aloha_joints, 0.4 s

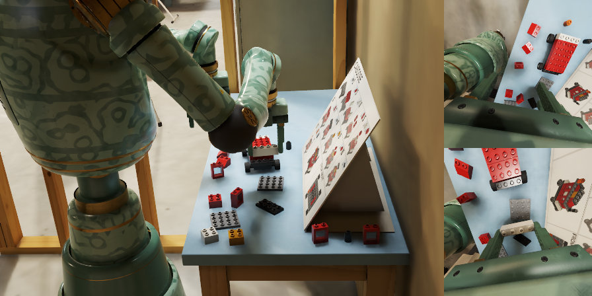R joints 36 19 -55 98 80 -125 30, 396 -92 851, 0 0 -100, 94 -35 0, 63. L joints 47 19 -76 116 94 -130 22, 306 36 903, 2 -1 -100, 94 -34 2, 83. Torso joints 399. Base. Camera -141 -1210 1440, 32 85 -42, 92 -39 -8
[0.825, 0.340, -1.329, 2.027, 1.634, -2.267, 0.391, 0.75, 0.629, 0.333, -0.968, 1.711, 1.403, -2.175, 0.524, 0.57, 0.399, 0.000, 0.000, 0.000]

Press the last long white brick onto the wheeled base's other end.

[0.807, 0.346, -1.371, 2.061, 1.627, -2.268, 0.440, 0.75, 0.684, 0.230, -0.994, 1.606, 1.394, -2.181, 0.540, 0.48, 0.399, 0.000, 0.000, 0.000]
